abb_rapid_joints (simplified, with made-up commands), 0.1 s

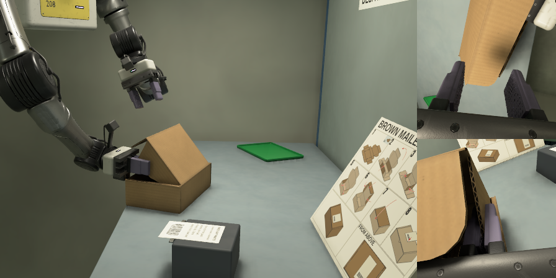R joints 43 23 -121 90 -48 -96 130, 414 -112 930, 100 1 -7, 1 -100 -4, 2. L joints 23 13 -62 125 6 -111 -15, 355 2 1085, 42 -5 -90, -89 -18 -41, 52. Torso joints 572. Base. Camera 971 -1062 1253, -37 90 -22, 92 38 2
T_ROB_R: MoveAbsJ [42.9,23.0,-121.3,89.5,-47.8,-95.8,130.5], v10, fine, tool0;
T_ROB_R: g_MoveTo 2.3;
T_ROB_L: MoveAbsJ [23.1,12.8,-61.9,125.4,5.9,-110.5,-14.8], v10, fine, tool0;
T_ROB_L: g_MoveTo 52.3;
Set_torso [571.8];
Set_base [0.0,0.0,0.0];

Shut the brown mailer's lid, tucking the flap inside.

T_ROB_R: MoveAbsJ [42.9,22.9,-121.3,89.4,-48.1,-95.9,130.9], v10, fine, tool0;
T_ROB_R: g_MoveTo 0.0;
T_ROB_L: MoveAbsJ [25.9,9.5,-63.0,118.5,9.7,-112.3,-19.1], v300, fine, tool0;
Set_base [0.1,0.0,0.0];
